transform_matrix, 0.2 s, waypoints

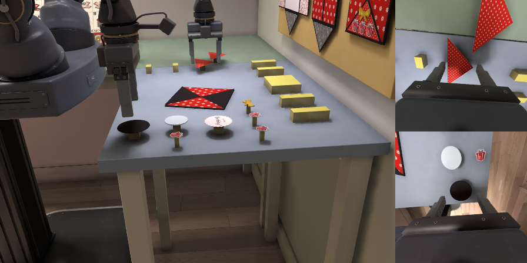R 292 -271 78, 0 0 -100, 0 -100 0, 78. L 479 225 35, 0 0 -100, 100 0 0, 76. Camera 399 -920 313, 3 90 -43, 100 -6 -4
right matrix: 1.000 -0.002 0.001 0.292 -0.002 -1.000 0.004 -0.271 0.001 -0.004 -1.000 0.078; gripper: 0.078
left matrix: -0.003 1.000 -0.001 0.479 1.000 0.003 -0.001 0.225 -0.001 -0.001 -1.000 0.035; gripper: 0.076

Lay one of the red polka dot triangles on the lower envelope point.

left matrix: -0.002 1.000 -0.002 0.479 1.000 0.002 -0.001 0.225 -0.001 -0.002 -1.000 0.035; gripper: 0.060
